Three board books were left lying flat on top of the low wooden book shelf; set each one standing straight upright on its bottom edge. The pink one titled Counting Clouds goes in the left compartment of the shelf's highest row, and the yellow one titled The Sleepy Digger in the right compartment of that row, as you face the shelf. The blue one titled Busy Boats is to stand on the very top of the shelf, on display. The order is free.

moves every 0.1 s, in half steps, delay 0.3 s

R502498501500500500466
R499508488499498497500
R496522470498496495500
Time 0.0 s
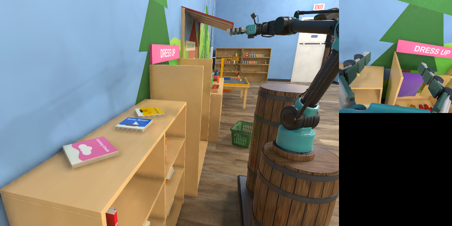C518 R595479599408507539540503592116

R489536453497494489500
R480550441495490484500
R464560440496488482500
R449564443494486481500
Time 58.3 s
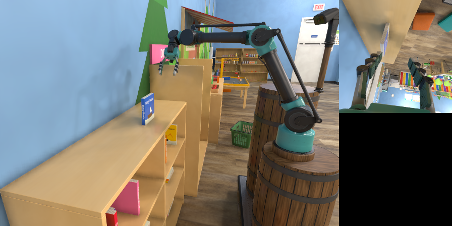C518 R499535548482574436596500473070

done
